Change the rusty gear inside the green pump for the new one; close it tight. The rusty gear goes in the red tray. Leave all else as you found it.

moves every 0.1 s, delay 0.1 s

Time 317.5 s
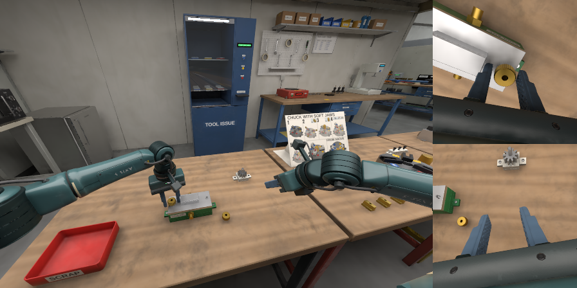C528 R550584343473574561591500541043e629546270 L460609344500600500405500467036e410553288

L500499500500556499500
L500500500500553499464
L500500500500535500500
L500500500500517500500
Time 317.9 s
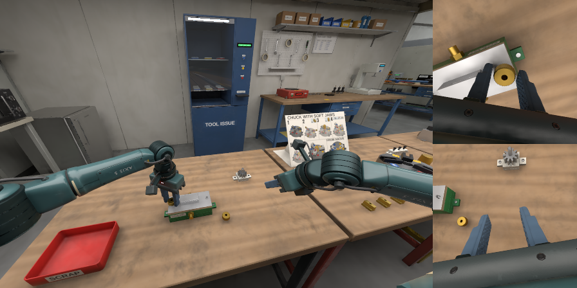C528 R550584343473574561591500541043e629546270 L459609344500600500411500546036e410552288

hold
hold
hold
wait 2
L500500500500477500500
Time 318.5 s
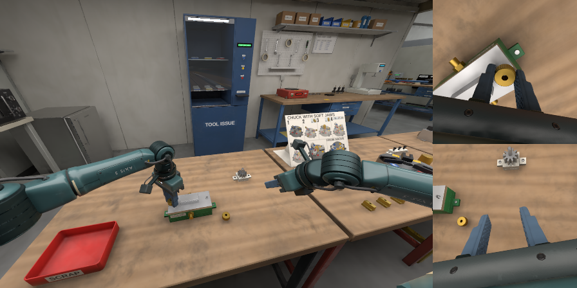C528 R550584343473574561591500541043e629546270 L460609344500600500419500559029e410552288

L500500500500454500500
L500500500500445501500
L500500500500444501500
L500500500500444501500
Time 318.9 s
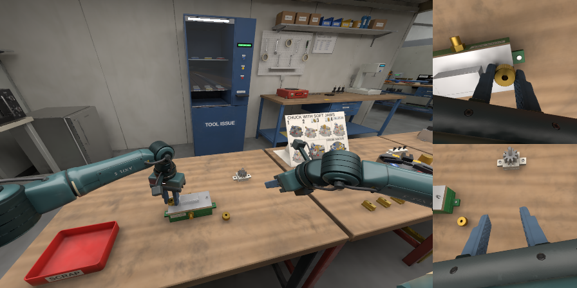C528 R550584343473574561591500541043e629546270 L460609344500600500400500509029e410553288

L500500500500444501500
L500500500500444501500
L500500500499444501500
L500500500499444501500
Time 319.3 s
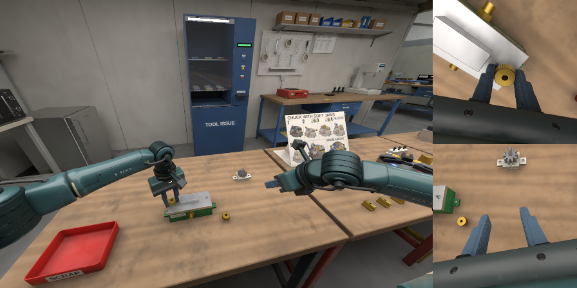C528 R550584343473574561591500541043e629546270 L460609344500600500427501432029e410554288

L500500500500444501500
L500500500500444501500
L500500500499444501500
L500500500499444500500
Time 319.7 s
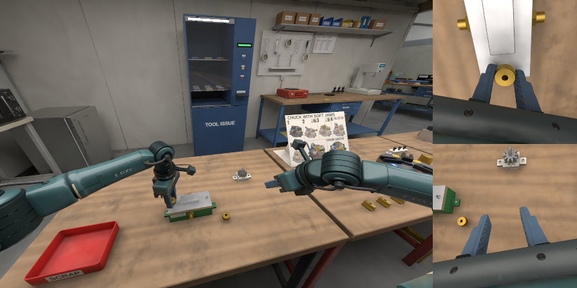C528 R550584343473574561591500541043e629546270 L459609344500600501501501400029e410555288

L500500500499444500500
L500500500499443500500
L500500501499443500500
L500500501499444501500
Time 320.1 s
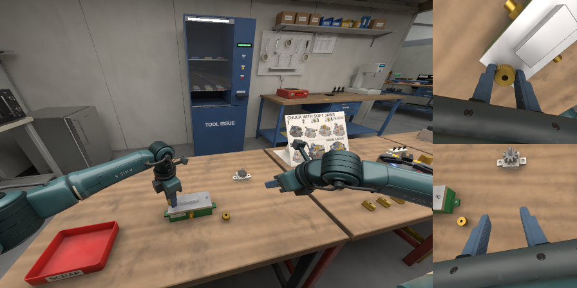C528 R550584343473574561591500541043e629546270 L459609344500600501575500434029e410556288

L500500501499444501500
L500500501500444500500
L500500501500444500500
L500500501500444501500e502508499
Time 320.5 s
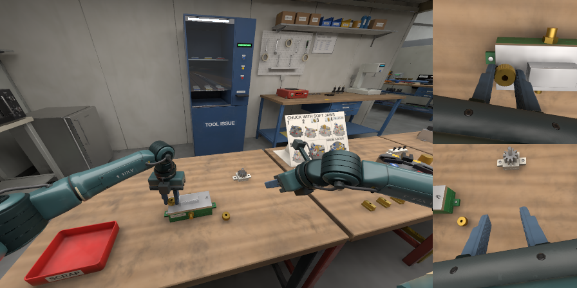C528 R550584343473574561591500541043e629546270 L459609344500600500599500512029e410558288

L500500501500444501500
L500500501500444501500
L500500500500444501500
L500500500499444501500
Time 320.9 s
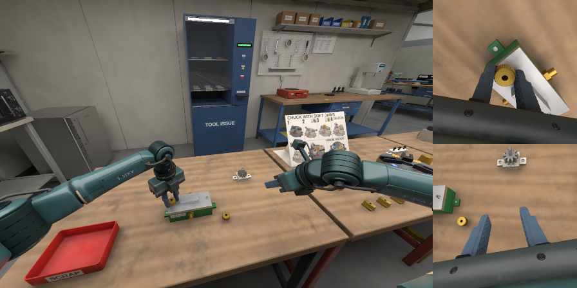C528 R550584343473574561591500541043e629546270 L460609344500600500558500581029e411561287

L500500500499444501500
L500500500499444501500
L500500500499448501500
L500500500499467500500
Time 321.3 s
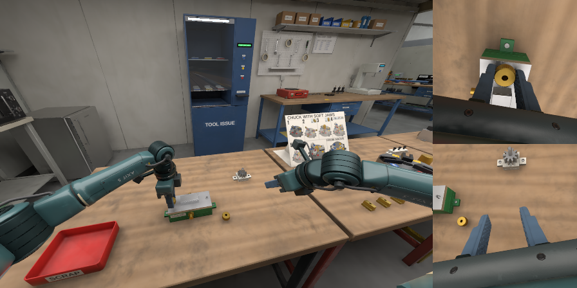C528 R550584343473574561591500541043e629546270 L460609344500600501478499598029e411563287

L500500500499487500500
hold
hold
L500500500499504500510
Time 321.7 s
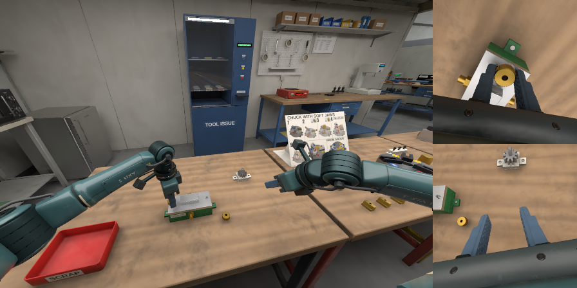C528 R550584343473574561591500541043e629546270 L459609344500600500450499587029e412564287

L500500500499510500507
L500500500499527499500
L501500500500544499500
L500500500500552499500
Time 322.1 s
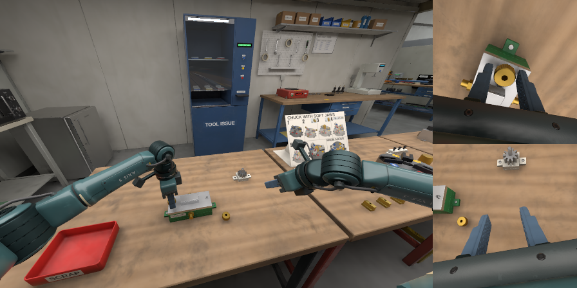C528 R550584343473574561591500541043e629546270 L460609344500600500469500595036e412563287

L500500500500554500500
L500500500500554500500
L500500500501554499500
L500500500500554499500
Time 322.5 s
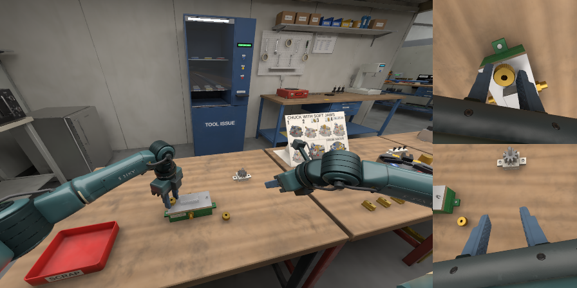C528 R550584343473574561591500541043e629546270 L460609344500600500545501589036e411560288

L499500500500554500500
L500500501501554499500
L500500500500554499500
L500500499500555500500
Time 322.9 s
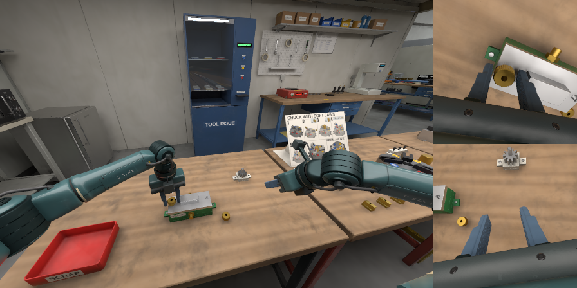C528 R550584343473574561591500541043e629546270 L460609344500600500596500529036e411558288

L500499500501555500500
L500500500500554499500
L500500500500554499500
L500500500500554499500
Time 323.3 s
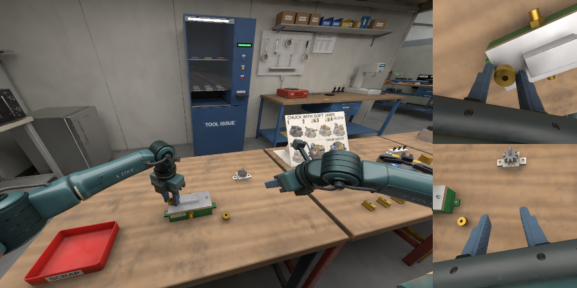C528 R550584343473574561591500541043e629546270 L459609344500600500587500450036e410556288

L500500500500554500500
L500500500500554500500
L501500500500554499500
L500500500500554499500
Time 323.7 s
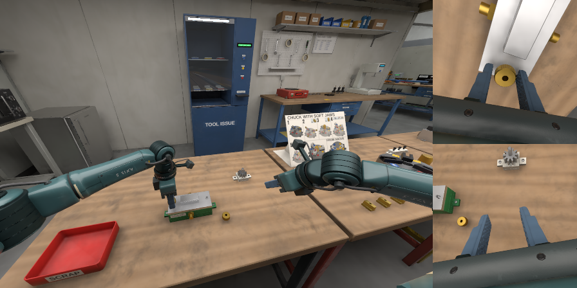C528 R550584343473574561591500541043e629546270 L460609344499600500524500403036e410555288

L500500500500554499500
L500500500500554499500
L500500500501554499500
L500500500501554499500
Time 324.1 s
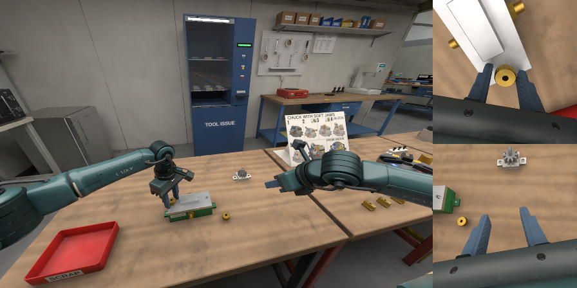C528 R550584343473574561591500541043e629546270 L460609344500600500446500416036e410554288

L500500500500555500500
L500500501500555500500
L500500500500554500500
L500500500500554499500
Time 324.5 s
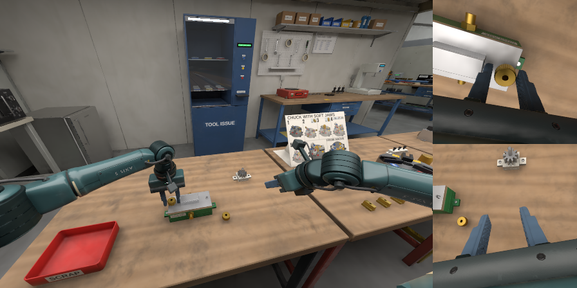C528 R550584343473574561591500541043e629546270 L460609344500600500402500482036e410553288

L500500500500551499464
L500500500500534500500
L500500500500516500500
L500500500500506500500
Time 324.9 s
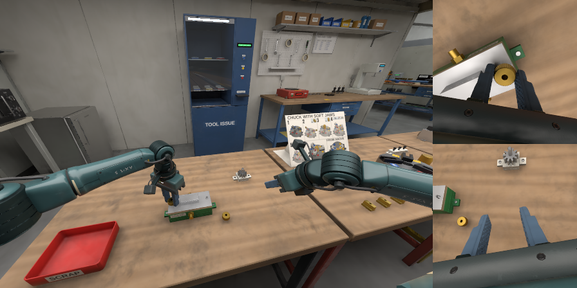C528 R550584343473574561591500541043e629546270 L460609344500600500412500548029e410552289

hold
hold
hold
hold
L500500500500477500500
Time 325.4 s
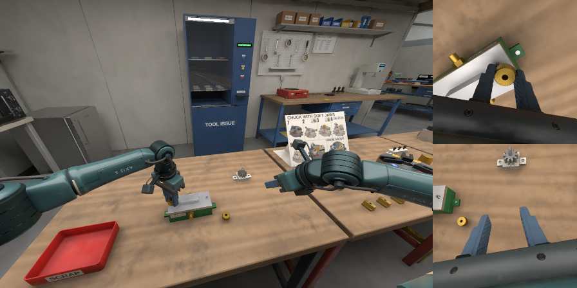C528 R550584343473574561591500541043e629546270 L460609344500600500415500553028e410552289

L500500500500454500500
L500500500500445501500
L500500500500444501500
L500500500500444501500
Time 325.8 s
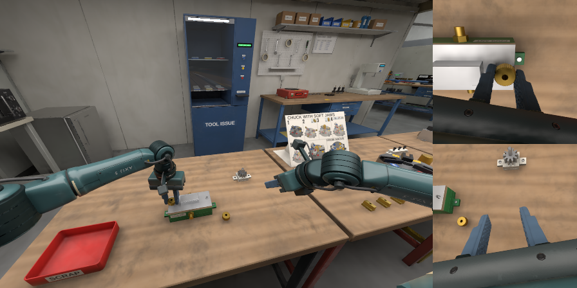C528 R550584343473574561591500541043e629546270 L460609344500600500400500491028e410552288

L500500500500445501500
L501500500499445501500
L501500500499444501500
L501500500500444501500
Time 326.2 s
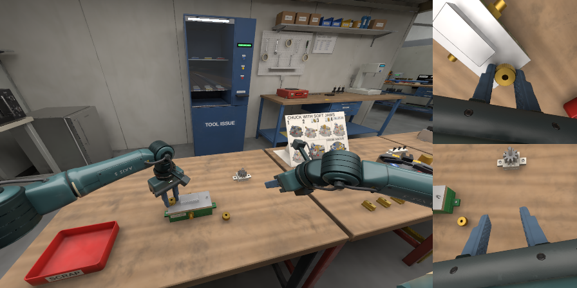C528 R550584343473574561591500541043e629546270 L459609344500600500439500420028e410553288

L501500500500444501500
L501500500499444501500
L501500501499445500500
L501500501499445500500
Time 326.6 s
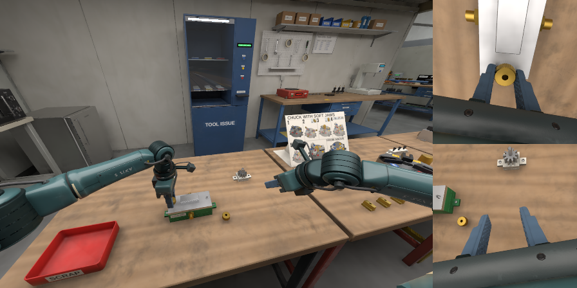C528 R550584343473574561591500541043e629546270 L459609344500600501518501402028e410554288

L501500501499444500500
L501500501499444500500
L501500501499444500500
L501500502499444500500
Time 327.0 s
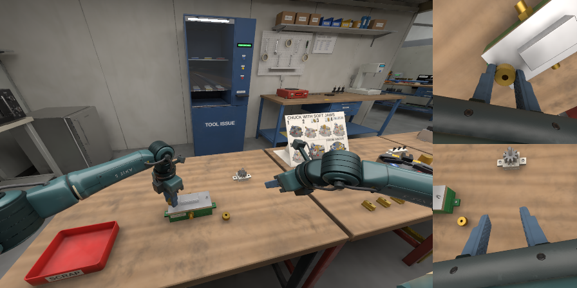C528 R550584343473574561591500541043e629546270 L459609344500600500585500447028e410556288

L501500502499444501500e504508500
L501500502500444501500
L500500502500444501500
L500500502500444501500
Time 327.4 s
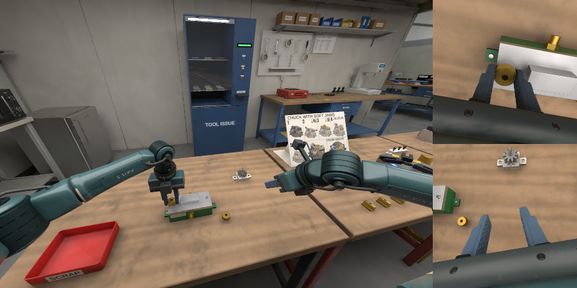C528 R550584343473574561591500541043e629546270 L460609344500600500596500527028e411558288

L500500502500444501500
L500500502500445501500
L500500501500445501500
L499500501499444501500
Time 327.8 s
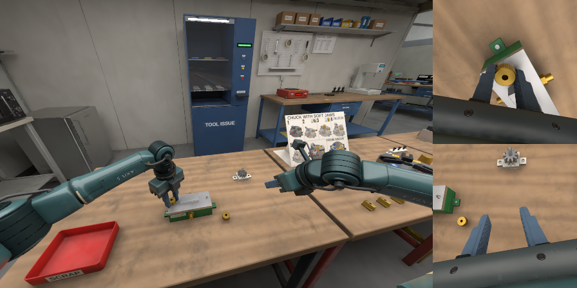C528 R550584343473574561591500541043e629546270 L460609344501600500545499589028e411561288

L499500501499444501500
L499500501499444501500
L499500501498448501500
L499500500498467501500
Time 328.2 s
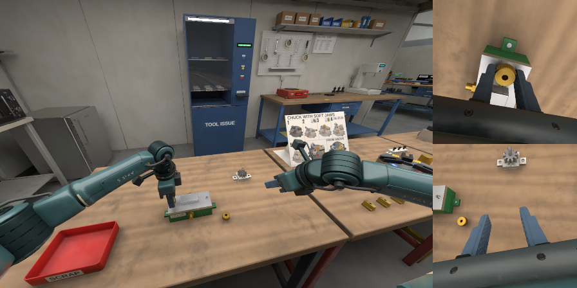C528 R550584343473574561591500541043e629546270 L460609344501600501465499594028e411563287

hold
L500500500499498500500
hold
hold
L499500500499503500510
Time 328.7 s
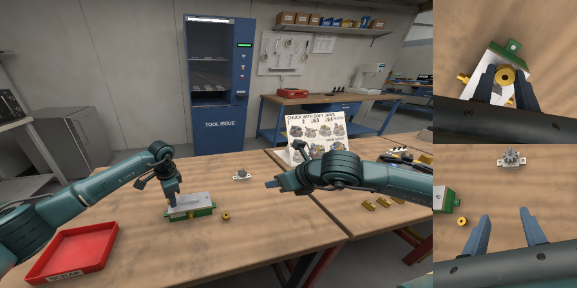C528 R550584343473574561591500541043e629546270 L460609344500600501447500585028e412564287

L499500500499509500508
L500500500499527500500
L501499500500545500500
L501499500500553500500
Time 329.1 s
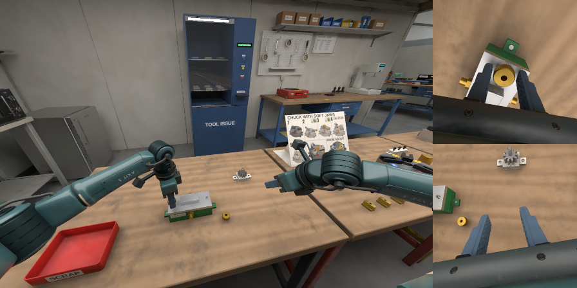C528 R550584343473574561591500541043e629546270 L459609344500600500464500593036e412563287

L500500500500554500500
L500500500500554499500
L499500500500554499500
L500500500500555499500
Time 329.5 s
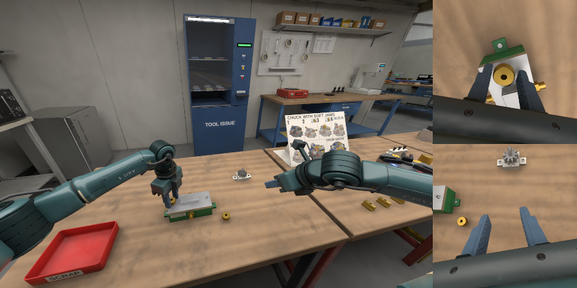C528 R550584343473574561591500541043e629546270 L460609344500600500542500591036e411560288

L500500500500555499500
L500500500501554499500
L500500500501554499500
L500500500500555500500
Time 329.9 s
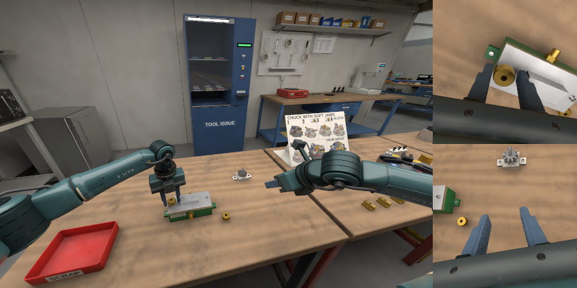C528 R550584343473574561591500541043e629546270 L460609344500600500595500532036e411558288

L500500500500555500500
L500500500501555499500
L500500500501554499500
L500500500500554500500
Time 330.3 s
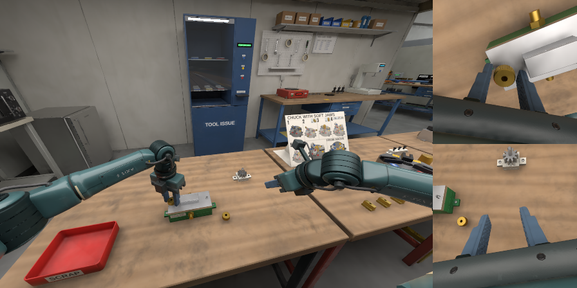C528 R550584343473574561591500541043e629546270 L460609344500600500588500452036e410556288

L500500500500555500500
L500500500500555499500
L500500500500554499500
L500500500500554499500
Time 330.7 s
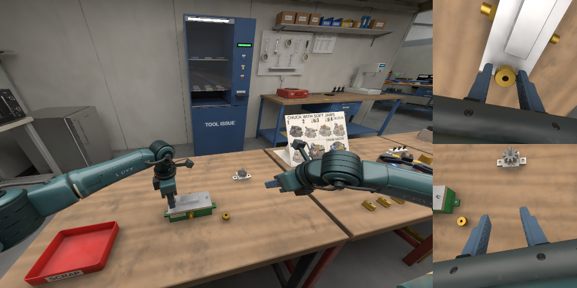C528 R550584343473574561591500541043e629546270 L460609344500600500525500403036e410555288

L500500500500555500500
L500500500501555500500
L500500500500555499500
L500500500500554499500
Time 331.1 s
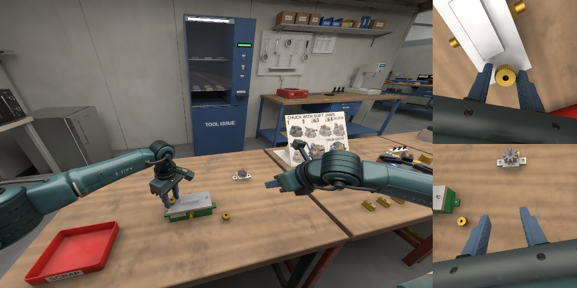C528 R550584343473574561591500541043e629546270 L460609344500600500447500415036e410553288

L500500500500554499500
L500500500500555500500
L500500500501555500500
L500500500501554499500
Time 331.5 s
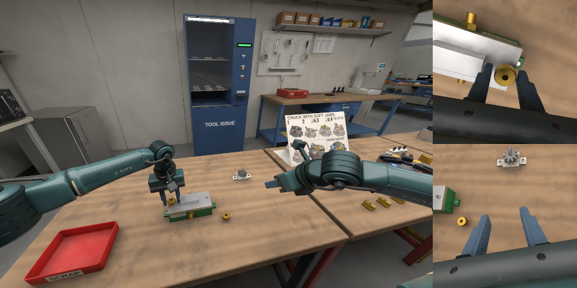C528 R550584343473574561591500541043e629546270 L459609344500600500402500481036e410552288

L500500500500551499464
L500500500500535500500
L500500500500517500500
hold
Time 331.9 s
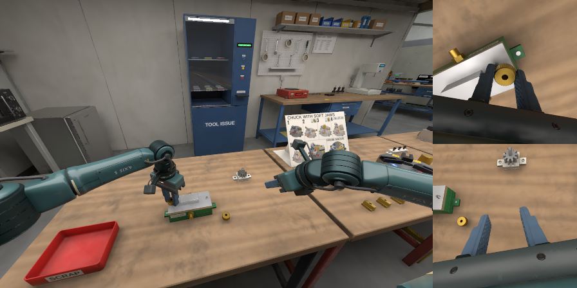C528 R550584343473574561591500541043e629546270 L460609344500600500412500548029e410552288

L500500500500501500500
hold
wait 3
L500500500500477500500
L500500500500454501500
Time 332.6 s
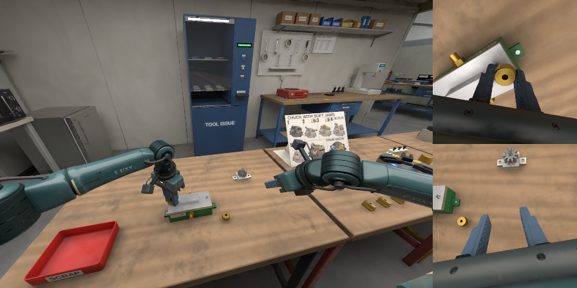C528 R550584343473574561591500541043e629546270 L460609344500600500415500552028e410552288

L500500500499445501500
L500500500499444501500
L500500500500444501500
L500500500500445501500
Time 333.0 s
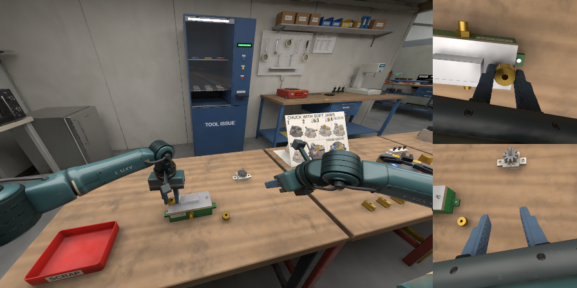C528 R550584343473574561591500541043e629546270 L460609344500600500402500480028e410552288

L501500500499445501500
L501500500499444501500
L501500500500444501500
L501500500500444501500
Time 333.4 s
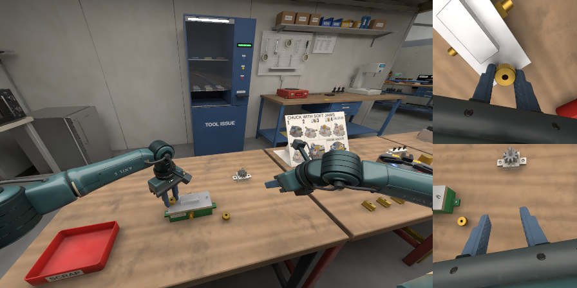C528 R550584343473574561591500541043e629546270 L459609344500600500449500414028e410553288

L501500501499444501500
L501500501499445500500
L501500501500445500500
L501500501500444500500
